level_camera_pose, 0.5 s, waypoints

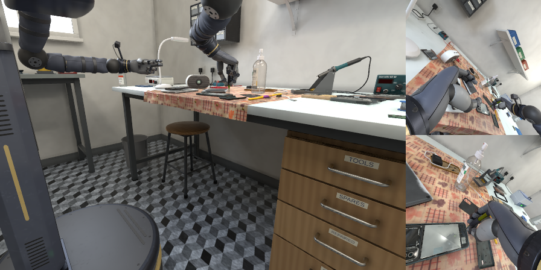R 107 40 884, 12 99 9, 95 -14 27, 2, tips 17 39 123, 24 58 125, 6 54 124, -10 40 58, -21 40 52. L -229 -49 1072, 85 0 -53, -53 0 -85, 35, tips 15 -22 124, 24 -72 125, 6 -72 125, -10 -40 66, -22 -39 59. Base. Camera 856, 0 29 96, 100 0 0
R527510471512599509595486527002t500500500i500500500m500500500r500500500l500500500 L443488518585500447447500415035t500500500i500500500m500500500r500500500l500500500 B500500500

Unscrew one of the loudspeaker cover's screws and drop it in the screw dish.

R527511470507599513574486566000t501515494i498490496m500496497r499502498l500501499 Ll500500499
